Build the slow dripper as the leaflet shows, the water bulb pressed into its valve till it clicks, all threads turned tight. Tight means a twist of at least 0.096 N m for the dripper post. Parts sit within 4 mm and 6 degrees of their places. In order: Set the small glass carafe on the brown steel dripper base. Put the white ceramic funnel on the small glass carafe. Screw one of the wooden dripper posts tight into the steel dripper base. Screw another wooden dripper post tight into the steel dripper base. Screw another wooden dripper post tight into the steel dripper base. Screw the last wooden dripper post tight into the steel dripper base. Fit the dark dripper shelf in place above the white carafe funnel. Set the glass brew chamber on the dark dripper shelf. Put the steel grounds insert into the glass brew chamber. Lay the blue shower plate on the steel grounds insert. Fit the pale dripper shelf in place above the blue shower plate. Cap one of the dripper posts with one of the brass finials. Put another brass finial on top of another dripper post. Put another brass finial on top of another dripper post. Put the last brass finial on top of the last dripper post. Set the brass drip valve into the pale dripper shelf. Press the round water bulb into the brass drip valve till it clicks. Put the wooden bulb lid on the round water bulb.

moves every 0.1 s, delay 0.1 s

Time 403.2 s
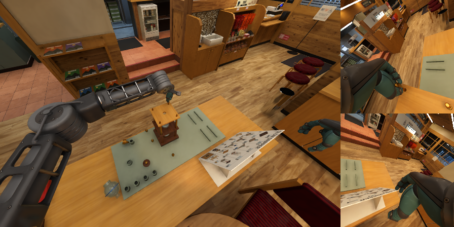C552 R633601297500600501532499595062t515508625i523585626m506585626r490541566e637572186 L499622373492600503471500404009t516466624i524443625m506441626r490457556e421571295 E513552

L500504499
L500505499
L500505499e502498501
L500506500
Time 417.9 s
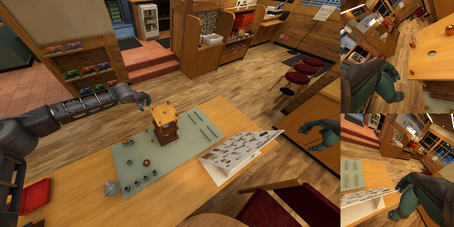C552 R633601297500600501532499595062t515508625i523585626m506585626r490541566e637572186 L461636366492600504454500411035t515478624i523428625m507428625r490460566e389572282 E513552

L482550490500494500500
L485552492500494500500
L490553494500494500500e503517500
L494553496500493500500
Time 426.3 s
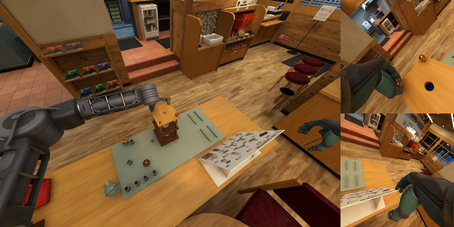C552 R633601297500600501532499595062t515508625i523585626m506585626r490541566e637572186 L474629360492600497522499403008t516466624i524440626m506446625r490457555e405571290 E513552

L501502500
hold
Lt502491498i498509497m500501499
Lt503490497
Lt501495499i499505499
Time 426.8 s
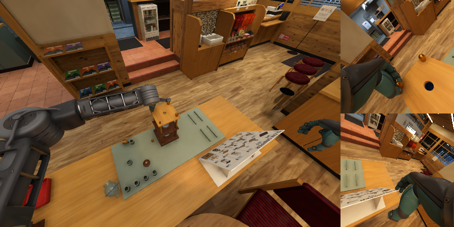C551 R632600299500600501532499595062t515508625i523585626m506585626r490541566e635572188 L473629362492600497522499402007t515466624i524440626m506447625r490457555e403571292 E513552

Lt501500500i501500500m500500501
Lt500502500i500498500m500497501
Lt500504500i500496500m500495501
L500494500t500511500i500490500m500484500r500501503
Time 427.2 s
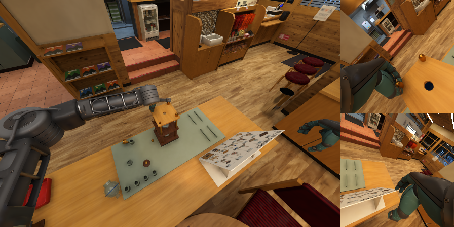C552 R633601297500600501532499595062t515508625i523585626m506585626r490541566e637572186 L474630360492600497522499402011t515467624i525438626m506445625r490457555e405571290 E513552

L500482500t500512500i500486499m500480499r500502506
L497477500t500508500i499492499m500485499r500502507
L493483498i499498500m500495500r500501506
L485499496m500501500r500501504
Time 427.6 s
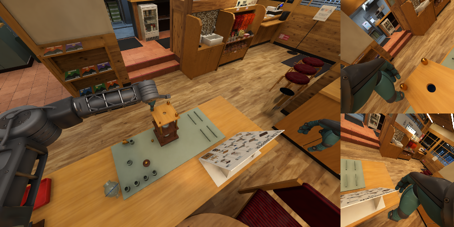C552 R633601298500600501532499595062t515508625i523585626m506585626r490541566e637572186 L473623360492600497522499402037t515478624i524426625m506426625r490459562e404569290 E513552

L476517494i500502500r500500503e478504490
L469531491500499500500r500500502e473508487
L468538487e474511487
L478543482
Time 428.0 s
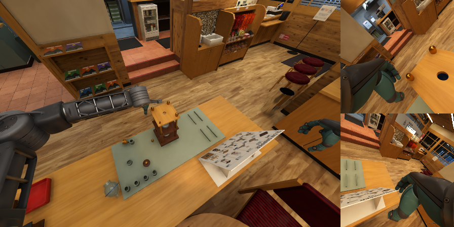C552 R633601297500600501532499595062t515508625i523585626m506585626r490541566e637572186 L463631357492600497523499403036t515479624i524428625m506427625r490460566e396571286 E513552

L492545475
L507544472500499500500
L516544471
L520545475e513517506
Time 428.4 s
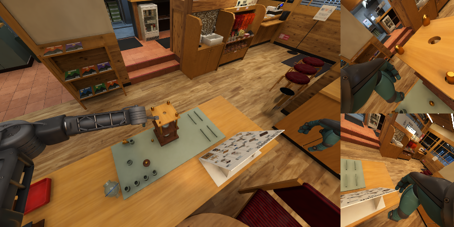C552 R633601297500600501532499595062t515508625i523585626m506585626r490541566e637572186 L461650347492600497524499403036t515479624i524428625m506427625r490460566e391577283 E513552

L516549480e515518506
L510553488e517524505
L505555494500499500500e516526503
L502549498e515523502
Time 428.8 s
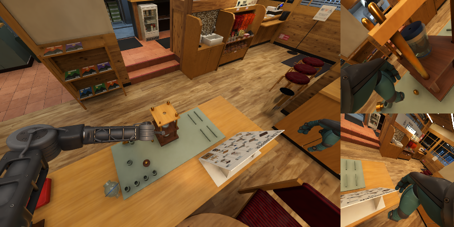C552 R633601297500600501532499595062t515508625i523585626m506585626r490541566e637572186 L467671339492600497524499403036t515479624i524428625m506427625r490460566e397586285 E513552

L500539499e512518501
L500525500
L500511500
hold
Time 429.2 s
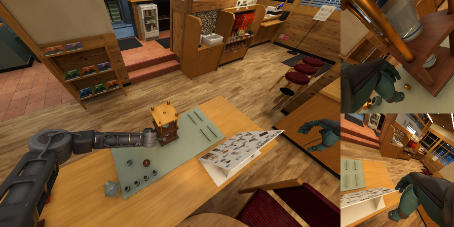C552 R633601297500600501532499595062t515508625i523585626m506585626r490541566e637572186 L467686339492600497525499403036t515479624i524428625m506427625r490460566e402594286 E513552

hold
L499500500
hold
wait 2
L502507502
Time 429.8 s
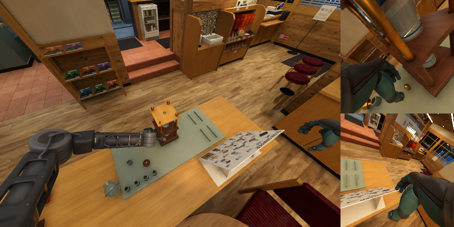C552 R633601297500600501532499595062t515508625i523585626m506585626r490541566e637572186 L467686339492600497525499403036t515479624i524428625m506427625r490460566e402594285 E513552

L503514504
L504519504
L503520503
L501519502
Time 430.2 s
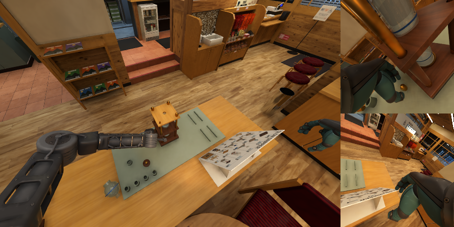C552 R633601297500600501532499595062t515508625i523585626m506585626r490541566e637572186 L468692340492600497525499403036t515479624i524428625m506427625r490460566e404597286 E513552

L501516501
L500509500
hold
L500500500
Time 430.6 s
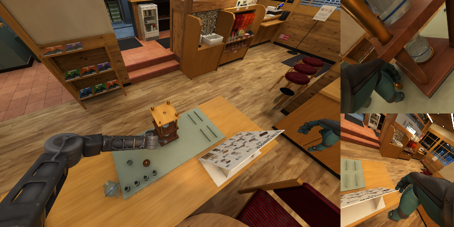C552 R633601297500600501532499595062t515508625i523585626m506585626r490541566e637572186 L468697341492600497525499403036t515479624i524428625m506427625r490460566e407601285 E513552

hold
Lt500495500i500504500m500504500
hold
Lt500495500i500505500m500504500
Lt500495500i500505500m500504500
Lt500496500i500505500m500504500
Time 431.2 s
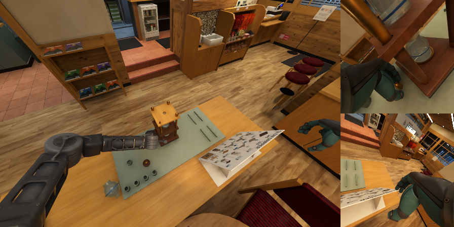C552 R633601297500600501532499595062t515508625i523585626m506585626r490541566e637572186 L468697341492600497525499403027t515474624i524432625m506431625r490460566e407601285 E513552

Lt500496500i500505500m500504500
Lt500496500i500505500m500504500
Lt500496500i500505500m500504500
Lt500495500i500505500m501504500
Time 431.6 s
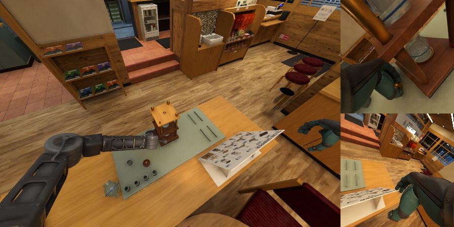C552 R633601297500600501532499595062t515508625i523585626m506585626r490541566e637572186 L468697341492600497525499403017t515469624i524439625m506436625r490460566e407601285 E513552

Lt500500499i499500500m501504501
Lt500500499m500504500
Lt501494499i499504499m500501499
Lt501488497i500507498m499501498r500500498
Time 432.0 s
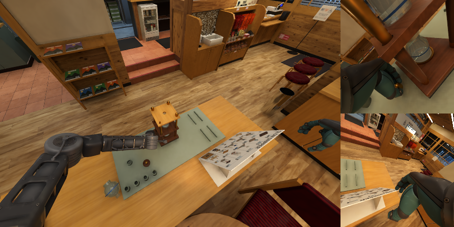C552 R633601297500600501532499595062t515508625i523585626m506585626r490541566e637572186 L468697341492600497525499403014t515469624i523440626m507440626r490460566e407601285 E513552

Lt501490498i500505499r500500497
Lt501490497i499505498m500503498r500500497
Li499505498m500505498r500500497
L500498500i499506498r500500497
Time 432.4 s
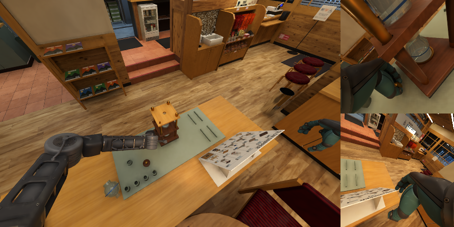C552 R633601297500600501532499595062t515508625i523585626m506585626r490541566e637572186 L468697341492600497525499403010t515465624i524441626m506439625r490460563e407601285 E513552

L500487498r500500497e496491502
L500474493500501500500r500500497e490484502
L500466482500502500500e483482499
L501463471500503500500r500499497e478482496
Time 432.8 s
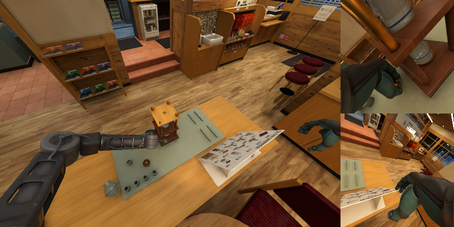C552 R633601298500600501532499595062t515508625i523585626m506585626r490541566e637572186 L468692339492600497524499403010t515465624i524442625m506440625r490459560e405598286 E513552

L501461464500504500500e477483494
L501460462500504501500t501490497i498506498e478482494
L501458462500504501500t501489497m500505498r500499499
L503457464499504500500t501488497i498507498m500506498
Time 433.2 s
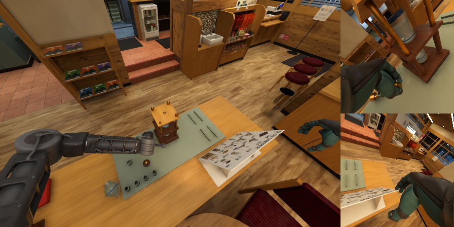C551 R632600299500600501532499595062t515508625i523585626m506585626r490541566e635572188 L467675328492600499519500402010t515465624i524442625m506440625r490459557e394589286 E513552

L505454470499505500500r500498499
L507451478499505500500e492480498
L510448490500505500500t501488496e497478501
L513447502500505500500e503476504
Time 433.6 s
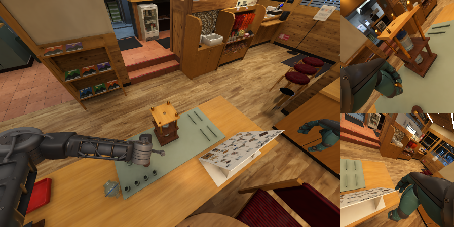C552 R633601297500600501532499595062t515508625i523585626m506585626r490541566e637572186 L470656312492600499512500401009t515465624i524442626m506440625r490457556e389583281 E513552

L516450514499505501500
L518453523499505501500
L518456530500505500500
L518458533500505500500t500492498i499506498m500504498
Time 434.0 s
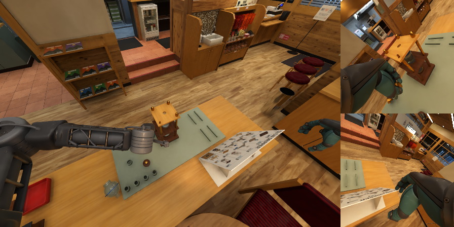C552 R633600297500600501532499595062t515508625i523585626m506585626r490541566e637572186 L477635317491600499505500400009t515465624i524442626m506440625r490456555e392573284 E513552

L517461534500504500500e516481508
L517466532500504500500
L513481526
L510497518500502499500
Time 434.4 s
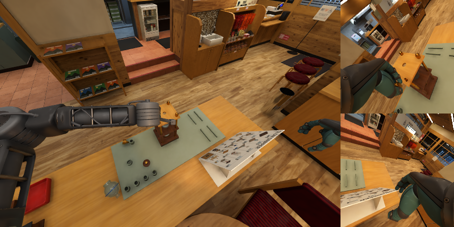C552 R633601298500600501532499595062t515508625i523585626m506585626r490541566e637572186 L484618331490600500498499400010t515466625i524443626m506440625r490456555e398566287 E513552

L506512510
L502520505
L500516502
hold
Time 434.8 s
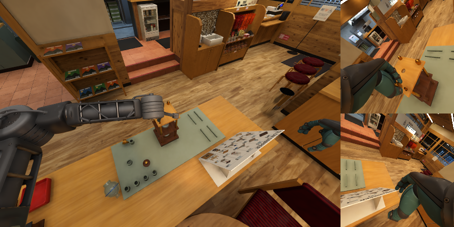C552 R633601297500600501532499595062t515508625i523585626m506585626r490541566e637572186 L487621336491600499497499400010t515466625i524443626m506440625r490456555e401568288 E513552

hold
hold
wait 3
L501501500
L502503500
